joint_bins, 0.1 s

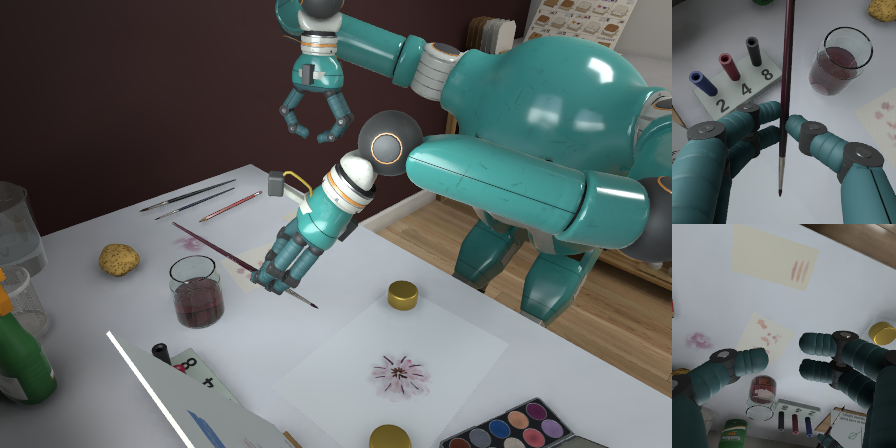R joints 126 85 -63 116 109 -98 -51, 464 -223 211, 12 5 -99, -42 91 0, 22, tips 0 -20 130, 12 19 130, -12 19 131. L joints 116 42 -61 76 -107 65 -69, 708 -29 150, 49 -40 -77, -64 -77 0, 1, tips 0 10 145, 12 -9 147, -12 -9 146. Torso joints 314. Base. Camera 966 380 536, -57 -62 -54, -74 67 1

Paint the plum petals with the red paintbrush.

128 128 128 128 128 128 128 45 128 128 128 128 128 128 128 128 128 131 120 130 119 125 120 125 0 128 128 128 128 128 128 128 128 128 128 128 128 128
